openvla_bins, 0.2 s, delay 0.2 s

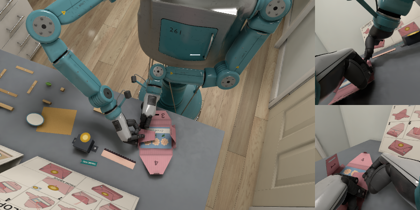R -61 121 906, 66 30 69, 0 92 -40, 0, tips 21 44 80, 17 47 124, 6 44 75. L -64 84 941, -31 79 53, -10 -58 81, 0, tips 21 -44 80, 17 -48 125, 6 -43 75. Base. Camera 1733, 5 -40 -92

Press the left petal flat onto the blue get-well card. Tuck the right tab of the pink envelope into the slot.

120 124 121 127 131 127 0 128 128 128 128 129 129 128 128 128 138 120 119 146 124 152 0 128 128 128 128 128 128 128 128 128 128 128 128
